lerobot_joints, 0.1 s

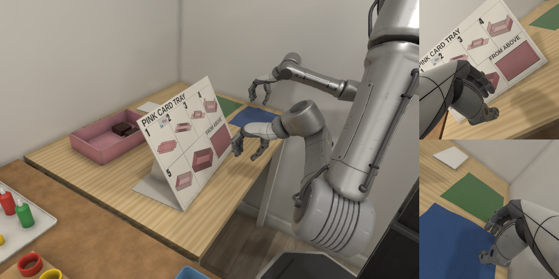R joints 14 15 -19 92 8 -63 17, 635 -226 86, 1 0 -100, 99 15 1, 45, tips 14 21 134, 25 82 135, 7 82 135, -11 82 131. L joints -10 38 -59 127 -36 -82 84, 361 211 122, 17 5 -98, -94 -30 -17, 30, tips 15 -28 134, 25 -74 136, 7 -74 135, -11 -75 132. Torso joints 940. Base. Camera -43 835 630, 57 -62 -54, -70 -71 7
{"right_j1.pos": 13.7, "right_j2.pos": 14.9, "right_j3.pos": -19.4, "right_j4.pos": 92.2, "right_j5.pos": 8.4, "right_j6.pos": -63.0, "right_j7.pos": 16.6, "right_grip.pos": 43, "right_thumb_x.pos": 13.6, "right_thumb_y.pos": 20.5, "right_thumb_z.pos": 134.3, "right_index_x.pos": 25.0, "right_index_y.pos": 81.6, "right_index_z.pos": 135.5, "right_middle_x.pos": 6.7, "right_middle_y.pos": 81.6, "right_middle_z.pos": 135.4, "right_ring_x.pos": -11.4, "right_ring_y.pos": 82.2, "right_ring_z.pos": 131.5, "left_j1.pos": -9.7, "left_j2.pos": 38.3, "left_j3.pos": -58.7, "left_j4.pos": 127.3, "left_j5.pos": -36.2, "left_j6.pos": -81.8, "left_j7.pos": 84.0, "left_grip.pos": 29, "left_thumb_x.pos": 14.8, "left_thumb_y.pos": -27.7, "left_thumb_z.pos": 134.3, "left_index_x.pos": 24.8, "left_index_y.pos": -73.6, "left_index_z.pos": 135.6, "left_middle_x.pos": 6.7, "left_middle_y.pos": -73.8, "left_middle_z.pos": 135.4, "left_ring_x.pos": -11.4, "left_ring_y.pos": -74.5, "left_ring_z.pos": 131.5, "t1.pos": 940.4, "forward.pos": 0.0, "left.pos": 0.0, "turn_left.pos": 0.0}

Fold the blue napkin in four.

{"right_j1.pos": 11.5, "right_j2.pos": 14.3, "right_j3.pos": -20.3, "right_j4.pos": 93.1, "right_j5.pos": 7.4, "right_j6.pos": -61.4, "right_j7.pos": 16.4, "right_grip.pos": 48, "right_thumb_x.pos": 13.1, "right_thumb_y.pos": 17.8, "right_thumb_z.pos": 134.3, "right_index_x.pos": 25.0, "right_index_y.pos": 83.5, "right_index_z.pos": 135.4, "right_middle_x.pos": 6.7, "right_middle_y.pos": 83.5, "right_middle_z.pos": 135.4, "right_ring_x.pos": -11.4, "right_ring_y.pos": 84.1, "right_ring_z.pos": 131.5, "left_j1.pos": -9.7, "left_j2.pos": 38.3, "left_j3.pos": -58.7, "left_j4.pos": 127.3, "left_j5.pos": -36.2, "left_j6.pos": -81.8, "left_j7.pos": 84.0, "left_grip.pos": 29, "left_thumb_x.pos": 14.7, "left_thumb_y.pos": -27.3, "left_thumb_z.pos": 134.3, "left_index_x.pos": 24.8, "left_index_y.pos": -74.0, "left_index_z.pos": 135.6, "left_middle_x.pos": 6.7, "left_middle_y.pos": -73.9, "left_middle_z.pos": 135.4, "left_ring_x.pos": -11.4, "left_ring_y.pos": -74.7, "left_ring_z.pos": 131.6, "t1.pos": 940.4, "forward.pos": -0.1, "left.pos": 0.1, "turn_left.pos": 0.0}
